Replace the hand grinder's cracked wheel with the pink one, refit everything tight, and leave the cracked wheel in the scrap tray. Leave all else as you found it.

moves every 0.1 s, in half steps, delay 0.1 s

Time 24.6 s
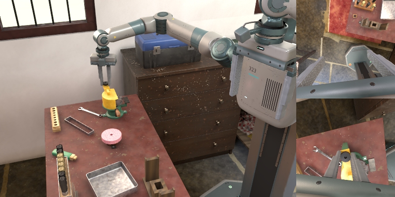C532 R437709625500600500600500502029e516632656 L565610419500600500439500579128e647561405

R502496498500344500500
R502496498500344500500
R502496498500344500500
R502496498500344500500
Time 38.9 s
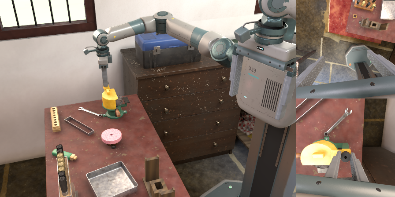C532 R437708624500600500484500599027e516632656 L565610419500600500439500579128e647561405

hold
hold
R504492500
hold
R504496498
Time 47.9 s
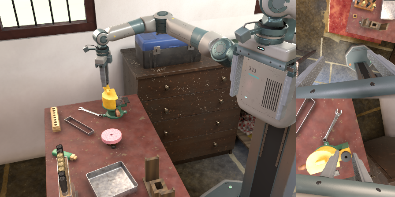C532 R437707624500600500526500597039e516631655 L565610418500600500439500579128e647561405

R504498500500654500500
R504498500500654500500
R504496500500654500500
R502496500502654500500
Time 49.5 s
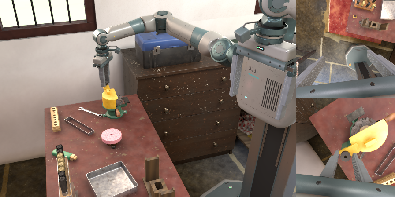C532 R437708624500600500455500411039e516631655 L565610419500600500439500579128e647561405

R504496500502654500500
R502496498500656502500
R502496498500656502500
R502498500500654500500
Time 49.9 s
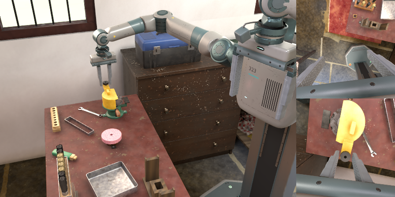C532 R437708624500600500403500474039e516630655 L565610419500600500439500579128e647561405

R504498500500654500500e498512500
R504498500500652500500
R504498498500622500500
R504498500500580500461
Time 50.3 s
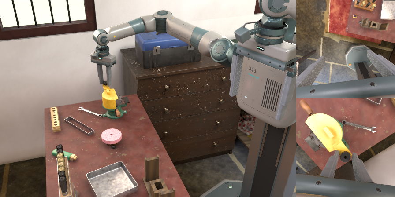C532 R437708624500600500416500554039e516630655 L565610419500600500439500579128e647561405

R502498500500540500500
R502498500500518500500
R502496500500476500500
R502496500500426500500
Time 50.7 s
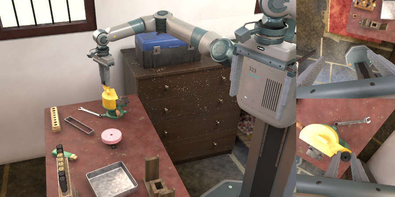C532 R437708624500600500432500573029e516631655 L565610419500600500439500579128e647561405

R502496500500382500500
R502496500500358500500
R502496500500350500500
R502496500500346500500
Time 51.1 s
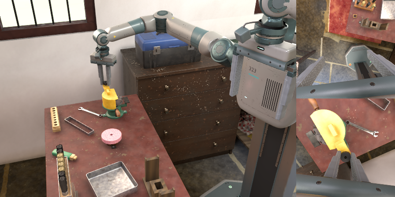C532 R437708624500600500402500522029e516631655 L565610419500600500439500579128e647561405

R502496500500344500500
R502496500500344500500
R502496500500344500500
R502498500500346500500
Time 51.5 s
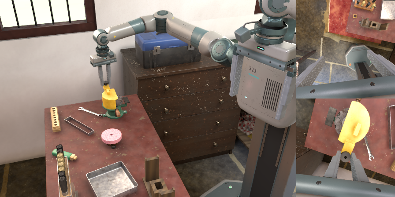C532 R437708624500600500419500442029e516630655 L565610419500600500439500579128e647561405

R502498500500346500500
R502498500500344500500
R502496500500344500500
R502496498498344500500
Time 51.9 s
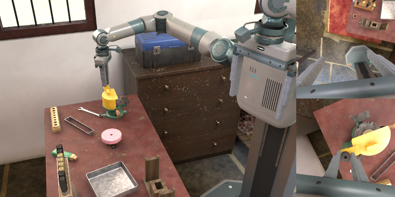C532 R437708624501600500490501401029e515631655 L565610419500600500439500579128e647561405

R502496498498346500500
R502496498498346502500
R502496500500344502500
R502496500500344502500
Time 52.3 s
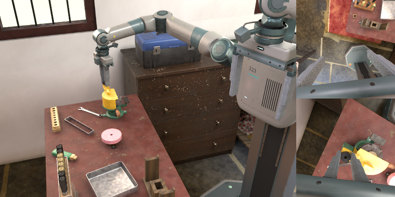C532 R437708624500600500567500426029e516631655 L565610419500600500439500579128e647561405

R502496500500344500500
R502498498500344500500
R502498498500346500500e496518500
R502496498500346500500
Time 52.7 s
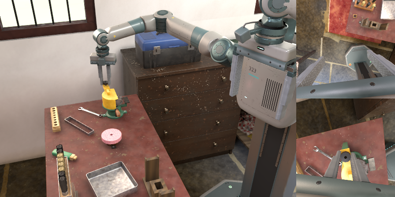C532 R437708624500600500600500501029e516630655 L565610419500600500439500579128e647561405

R502494498500344500500
R502494498500344500500
R502494498500344500500
R502496500500346500500
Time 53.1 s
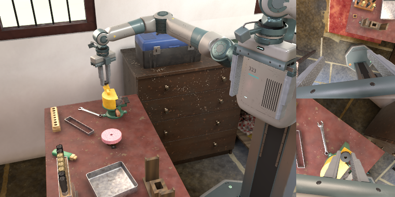C532 R437707624500600500565500576029e516632656 L565610419500600500439500579128e647561405

R502496500500346500500
R504496500500366500500
R504496500500410500500
hold
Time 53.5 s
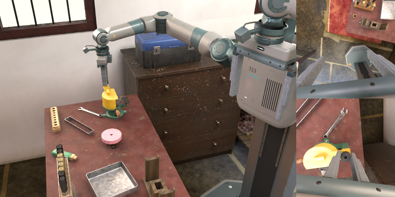C532 R437707624500600500493500600029e516632655 L565610419500600500439500579128e647561405

hold
R502496500500494500500
hold
hold
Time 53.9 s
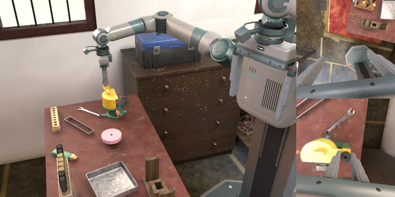C532 R437707624500600500480500598029e516631655 L565610419500600500439500579128e647561405

hold
R504476500500502500500
R506454503500512500500
R515446510500542502500
R524454517500574500500
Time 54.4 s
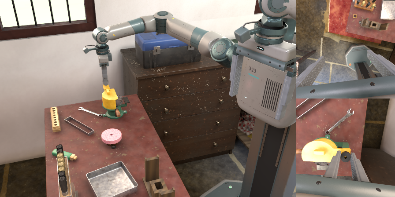C532 R437705625500600500481500598029e516631656 L565610419500600500439500579128e647561405

R529474526500600500500
R531496528500612500500
R533514530500618500500
R533522530500618500500
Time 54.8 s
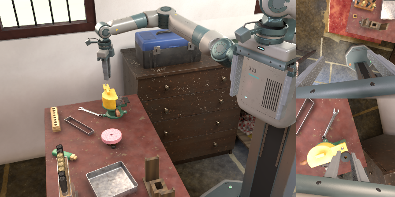C532 R440700628500600500526500596029e520625658 L565610419500600500439500579128e647561405

R535526530500620500500
R535528530500620500500
R535530530500620500500e521476509
R533534528500620500500
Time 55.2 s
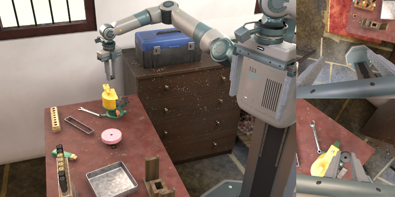C532 R445704633500600500579500561029e524619659 L565610419500600500439500579128e647561405

R533542530500620500500
R533552530500620500500
R533570530500618500500
R531590526500608500500
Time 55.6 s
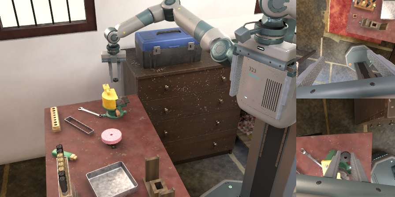C532 R450711637501600500600499500029e527615660 L565610419500600500439500579128e647561405

R524612519500582500500
R515626512500550502500
R509622507502526502500
R506606503
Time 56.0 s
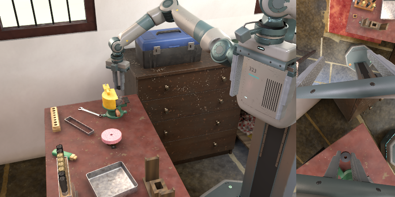C532 R454727641501600499588499453029e525618660 L565610419500600500439500579128e647561405

R504578500
R504552500
R502526500
hold
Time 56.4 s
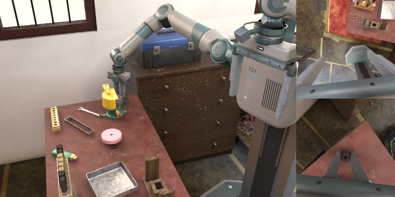C532 R454742641500600500586500448029e521624658 L565610419500600500439500579128e647561405

hold
hold
hold
R502500500500500500515
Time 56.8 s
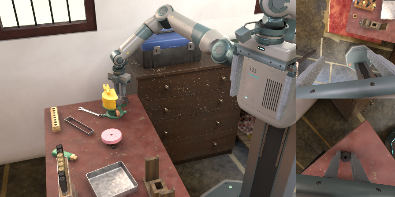C532 R454743641500600500586500448029e520625658 L565610418500600500439500579128e647561405

hold
R502498500
R502492500
R502472500
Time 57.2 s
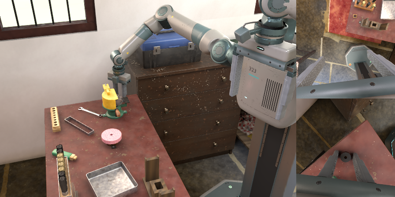C532 R454743641500600500586500448044e520625658 L565610419500600500439500579128e647561405

R502444500
R502408498
R502380496500502500500e533450512
R501362490500516500500
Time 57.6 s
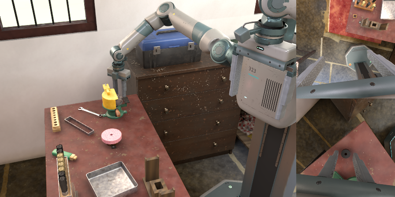C532 R454735641500600500586500448044e522621659 L565610419500600500439500579128e647561405

R496358479498536500487
R492376463498568500500
R488398448500592500500
R485426438500610500500
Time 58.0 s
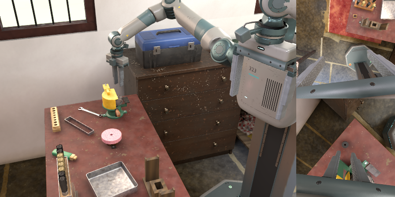C532 R453714637500600500572500430031e528613660 L565610419500600500439500579128e647561405

R484446436500618500500
R482462433500622500500e472512484
R482474433500624500500
R482480431498624500500
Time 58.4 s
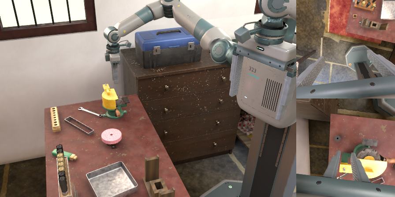C532 R450705627500600501517501401031e525610658 L565610418500600500439500579128e647561405

R482482431498624500500
R484484432500622500500
R482484433500622502500
R484486434500622502500
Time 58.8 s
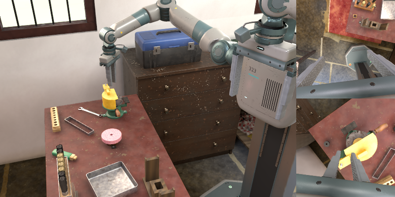C532 R446703617501600500452500412031e520614655 L565610419500600500439500579128e647561405

R484486436500620502500e463560485
R487488444500604500500e465564486
R489488456500582500500e471560488
R495492475500552500500e481542492
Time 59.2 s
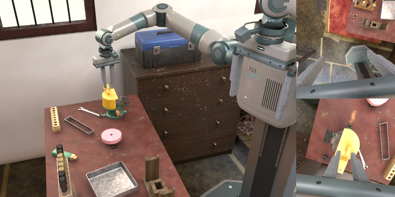C532 R443701607500600500410500456031e515621653 L565610419500600500439500579128e647561405

hold
hold
hold
hold
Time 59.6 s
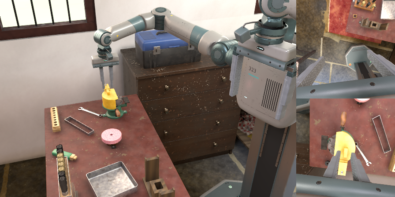C532 R442701604500600500404500472031e513625652 L565610419500600500439500579128e647561405

hold
R502512500
R504528500
R504542500
R504548500
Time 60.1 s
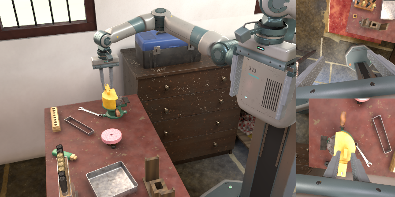C532 R442703604500600500404500472031e512626652 L565610419500600500439500579128e647561405

R504542500
R504530500
R504516500
hold
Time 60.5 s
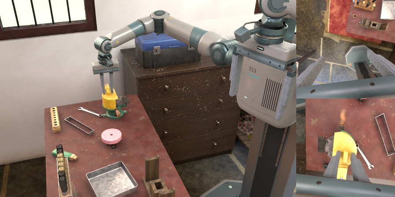C532 R442710604500600500404500472031e512629652 L565610419500600500439500579128e647561405

hold
hold
R504498500500502500469
hold
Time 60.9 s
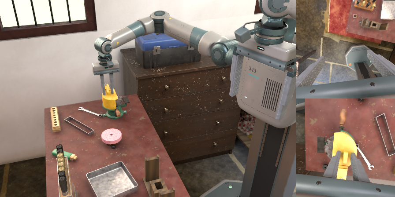C532 R442711604500600500404500472031e512630652 L565610419500600500439500579128e647561405

hold
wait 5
R506496503
hold
hold
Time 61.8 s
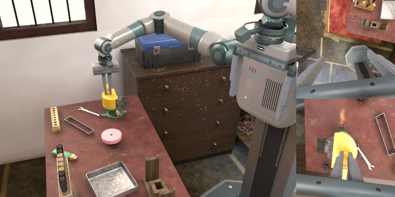C532 R442711604500600500404500473013e512630652 L565610419500600500439500579128e647561405

hold
hold
R504472502
R504444502
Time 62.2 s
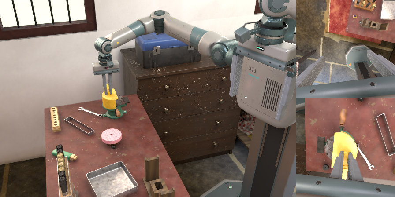C532 R442711604500600500404500472013e512629652 L565610419500600500439500579128e647561405

R504402502500500502500
R510378497
R539392479
R572428458
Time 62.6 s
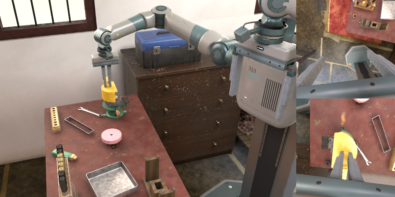C532 R443697604500600500404500473013e513623652 L565610419500600500439500579128e647561405

R600478442
R617518434
R624544428
R626556427
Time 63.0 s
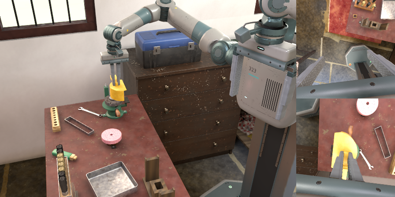C532 R457694595499600500404499472013e518614654 L565610419500600500439500579128e647561405

R624562426
R619570430
R600590442
R574610459
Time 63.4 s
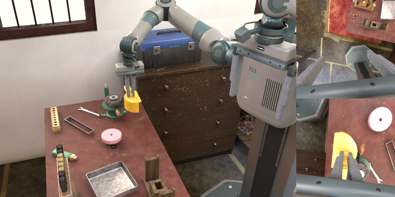C532 R475704584499600501404499472013e519613654 L565610419500600500439500579128e647561405

R545618475
R524610487
R513586495
R506558499
